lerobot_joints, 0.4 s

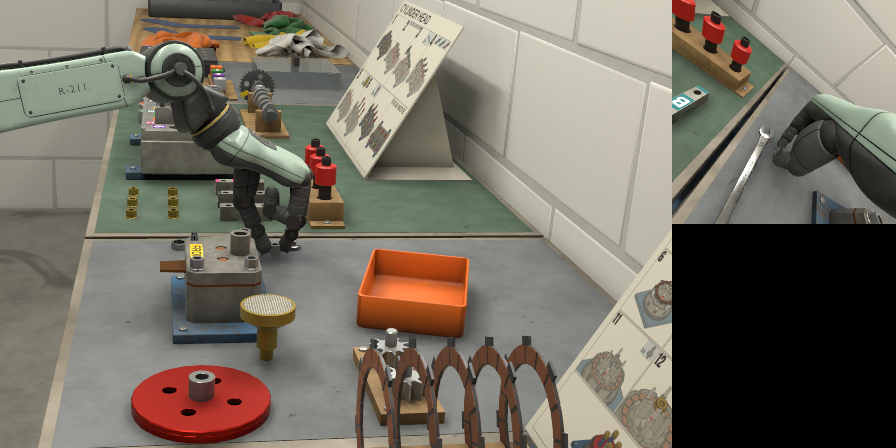R joints -46 6 92 -15 -60 22, 488 384 23, 6 2 -100, 89 45 6, 0, tips 20 42 148, 22 69 150, 8 54 76, -14 52 67. Torso joints 771. Camera 911 -761 452, -27 91 -31, 95 30 5
{"j1.pos": -46.2, "j2.pos": 6.2, "j3.pos": 91.6, "j4.pos": -14.8, "j5.pos": -59.7, "j6.pos": 22.4, "grip.pos": 0, "thumb_x.pos": 20.1, "thumb_y.pos": 42.0, "thumb_z.pos": 148.3, "index_x.pos": 22.2, "index_y.pos": 69.1, "index_z.pos": 150.0, "middle_x.pos": 8.1, "middle_y.pos": 54.0, "middle_z.pos": 75.9, "ring_x.pos": -13.6, "ring_y.pos": 51.6, "ring_z.pos": 67.3, "t1.pos": 771.0}

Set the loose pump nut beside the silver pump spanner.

{"j1.pos": -46.1, "j2.pos": 5.8, "j3.pos": 91.2, "j4.pos": -14.8, "j5.pos": -58.5, "j6.pos": 22.7, "grip.pos": 0, "thumb_x.pos": 22.1, "thumb_y.pos": 51.4, "thumb_z.pos": 145.9, "index_x.pos": 23.5, "index_y.pos": 59.3, "index_z.pos": 146.9, "middle_x.pos": 8.1, "middle_y.pos": 54.3, "middle_z.pos": 76.0, "ring_x.pos": -13.6, "ring_y.pos": 51.8, "ring_z.pos": 67.4, "t1.pos": 770.9}
